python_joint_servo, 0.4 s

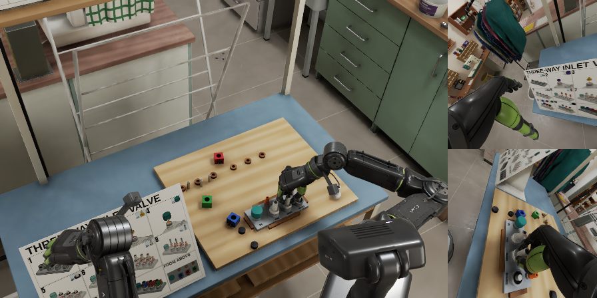R joints 113 122 -104 131 97 -65 -20, 281 -408 72, 3 1 -100, 88 46 4, 3, tips 14 34 123, 16 61 125, 7 44 67, -10 42 60, -21 40 54. L joints 117 29 -74 72 78 -97 41, 566 164 371, 0 0 -100, -100 0 0, 96, tips 15 12 123, 21 -106 124, 4 -106 125, -13 -107 122, -28 -104 102. Torso joints 389. Base. Camera 113 527 1287, 26 -63 -73, -91 -42 3
right.servo_j([1.969, 2.127, -1.813, 2.278, 1.689, -1.131, -0.346])
right.gripper.move(0.003)
right.move_thumb(0.014, 0.034, 0.123)
right.move_index(0.016, 0.061, 0.125)
right.move_middle(0.007, 0.044, 0.067)
right.move_ring(-0.010, 0.042, 0.060)
right.move_little(-0.021, 0.040, 0.054)
left.servo_j([2.035, 0.504, -1.298, 1.252, 1.361, -1.695, 0.716])
left.gripper.move(0.096)
left.move_thumb(0.015, 0.012, 0.123)
left.move_index(0.021, -0.106, 0.124)
left.move_middle(0.004, -0.106, 0.125)
left.move_ring(-0.013, -0.107, 0.122)
left.move_little(-0.028, -0.104, 0.102)
torso.move(0.389)
base.move(0.000, 0.000, 0.000)

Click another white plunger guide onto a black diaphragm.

right.servo_j([1.966, 2.124, -1.814, 2.275, 1.694, -1.133, -0.345])
right.gripper.move(0.015)
right.move_thumb(0.015, 0.026, 0.124)
right.move_index(0.015, 0.067, 0.125)
right.move_middle(0.006, 0.044, 0.073)
right.move_ring(-0.010, 0.040, 0.066)
right.move_little(-0.022, 0.040, 0.059)
base.move(0.000, 0.000, -0.001)
